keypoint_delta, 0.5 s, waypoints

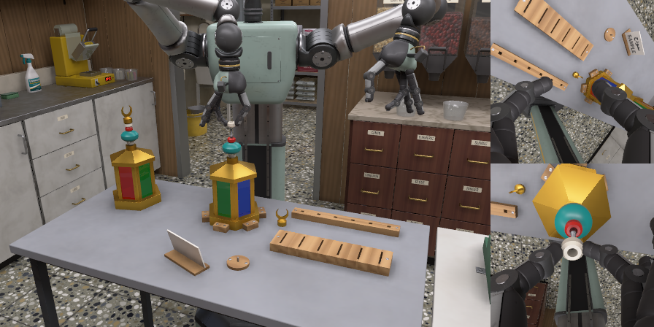R -47 335 1221, 0 100 -1, -99 0 17, 17, tips 0 -18 144, 23 81 144, 0 17 146, -23 79 145. L 331 245 1062, -38 90 -22, -90 -41 -14, 40, tips 0 30 145, 23 -103 129, 0 -28 147, -23 -102 129. Base. Camera 1489, -1 36 93, 100 2 0

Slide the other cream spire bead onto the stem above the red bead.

R503529498479501504509500499t500512496i500500500m500481492r500500500 L500500500496499498504502500t500500500i500501500m500499500r500501501 B500500500
